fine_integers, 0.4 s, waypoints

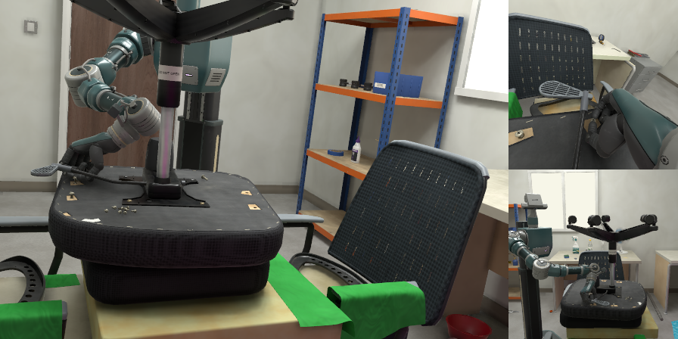R 606 65 820, 42 -2 -91, 12 -99 8, 0, tips 18 35 106, 19 56 107, 7 44 74, -10 41 67, -22 40 60. Camera 1526 888 1144, -91 -37 -21, -40 91 11
60553,6514,82046,30087,2159,6616,0,1750,3529,10569,1878,5560,10746,675,4398,7363,-1014,4066,6652,-2190,3975,5972

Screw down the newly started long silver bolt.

60566,6551,82041,30088,2158,6619,506,1404,3285,10528,2238,6003,10764,672,4395,7370,-1017,4071,6581,-2144,3977,5884
